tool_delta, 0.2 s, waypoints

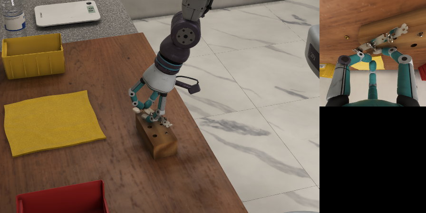R -42 702 998, -41 91 2, -41 -17 -90, 18, tips 0 -10 111, 25 14 123, -8 5 111. Camera 762, 0 57 82, 100 1 0

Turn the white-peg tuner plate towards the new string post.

R497494502500500519499t500500500i500500500m500500500
